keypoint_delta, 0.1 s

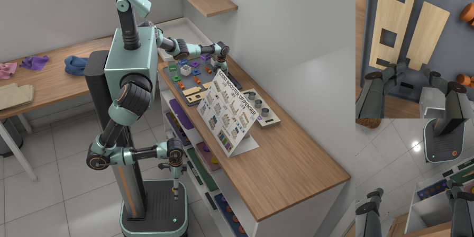R -67 1224 787, 0 99 -11, 9 11 99, 126, tips 0 -75 146, 12 74 147, -12 74 147. L 216 1274 1640, 0 100 0, -65 0 76, 36, tips 0 27 146, 12 -26 147, -12 -26 147. Base. Camera 1315, -4 71 71, 100 6 0

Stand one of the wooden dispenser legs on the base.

R500500500i500500500m500500500 L500512500497501503503501496t500501500i500499500m500500500 B500500500
